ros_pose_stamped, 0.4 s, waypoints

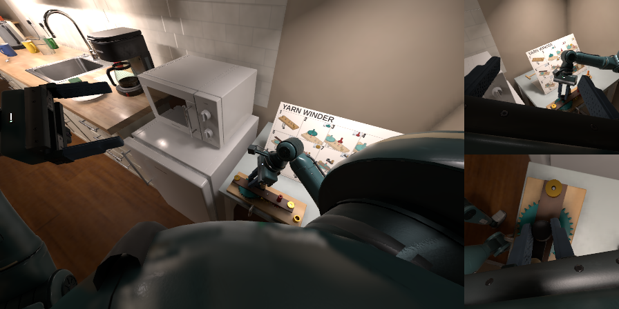R 346 -251 905, 24 38 -89, 84 -54 0, 26. L 413 51 1260, -2 -100 -7, -92 4 -38, 110. Base. Head -28 49. Camera 98 -36 1420, 59 -31 -75, -46 -89 0
right_pose: {position: {x: 0.3465, y: -0.2508, z: 0.9050}, orientation: {x: -0.855, y: -0.464, z: -0.203, w: 0.111}}
right_gripper: {position: 0.0261}
left_pose: {position: {x: 0.4128, y: 0.0509, z: 1.2604}, orientation: {x: 0.402, y: -0.611, z: 0.563, w: 0.386}}
left_gripper: {position: 0.1100}
base: {forward: 0.0000, left: 0.0000, turn_left: 0.000}
head: {pan: -0.480, tilt: 0.849}

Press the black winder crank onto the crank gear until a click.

right_pose: {position: {x: 0.3465, y: -0.2508, z: 0.9024}, orientation: {x: -0.855, y: -0.463, z: -0.205, w: 0.115}}
right_gripper: {position: 0.0441}
left_pose: {position: {x: 0.4130, y: 0.0510, z: 1.2598}, orientation: {x: 0.402, y: -0.611, z: 0.563, w: 0.386}}
base: {forward: 0.0000, left: -0.0006, turn_left: 0.000}
